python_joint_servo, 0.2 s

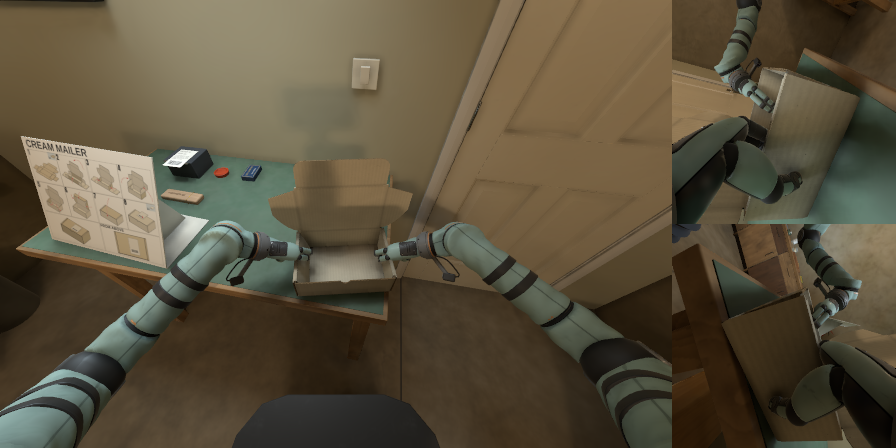R joints 33 47 -32 99 106 -60 -62, 495 -136 26, 40 25 -88, -13 97 22, 5, tips 10 31 103, 18 49 105, 4 50 104. L joints 30 36 -25 107 89 -70 -45, 485 100 44, 43 -19 -88, 7 98 -18, 14, tips 13 -30 103, 17 -57 105, 4 -56 104. Torso joints 231. Base. Head 0 40. Camera 147 0 554, 67 0 -74, 0 -100 0
right.servo_j([0.580, 0.813, -0.555, 1.721, 1.845, -1.048, -1.083])
right.gripper.move(0.005)
right.move_thumb(0.010, 0.031, 0.103)
right.move_index(0.018, 0.049, 0.105)
right.move_middle(0.004, 0.050, 0.104)
left.servo_j([0.525, 0.636, -0.435, 1.860, 1.547, -1.219, -0.777])
left.gripper.move(0.014)
left.move_thumb(0.013, -0.030, 0.103)
left.move_index(0.017, -0.057, 0.105)
left.move_middle(0.004, -0.056, 0.104)
torso.move(0.231)
base.move(0.000, 0.000, 0.000)
head.move(-0.001, 0.700)

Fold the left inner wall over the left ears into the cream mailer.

right.servo_j([0.571, 0.798, -0.554, 1.701, 1.846, -1.045, -1.120])
right.gripper.move(0.000)
right.move_thumb(0.014, 0.039, 0.100)
right.move_index(0.017, 0.043, 0.103)
right.move_middle(0.004, 0.049, 0.104)
left.servo_j([0.527, 0.636, -0.434, 1.857, 1.552, -1.220, -0.780])
left.gripper.move(0.000)
left.move_thumb(0.016, -0.051, 0.093)
left.move_index(0.017, -0.037, 0.097)
left.move_middle(0.004, -0.046, 0.100)
